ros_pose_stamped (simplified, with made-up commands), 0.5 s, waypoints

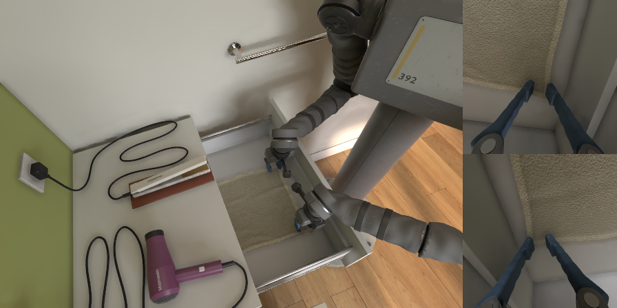R 190 -304 627, -10 -13 -99, 80 -60 0, 26. L 345 -98 626, -3 -6 -100, -81 59 -1, 26. Camera 693 -96 1536, -42 -36 -83, -57 82 -7
right_pose: {position: {x: 0.1904, y: -0.3041, z: 0.6270}, orientation: {x: 0.890, y: 0.448, z: -0.075, w: 0.036}}
right_gripper: {position: 0.0258}
left_pose: {position: {x: 0.3451, y: -0.0977, z: 0.6258}, orientation: {x: 0.451, y: -0.892, z: 0.018, w: 0.028}}
left_gripper: {position: 0.0265}

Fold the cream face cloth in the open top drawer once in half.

right_pose: {position: {x: 0.1884, y: -0.3033, z: 0.6160}, orientation: {x: 0.890, y: 0.448, z: -0.076, w: 0.033}}
left_pose: {position: {x: 0.3431, y: -0.0968, z: 0.6148}, orientation: {x: 0.451, y: -0.892, z: 0.017, w: 0.028}}
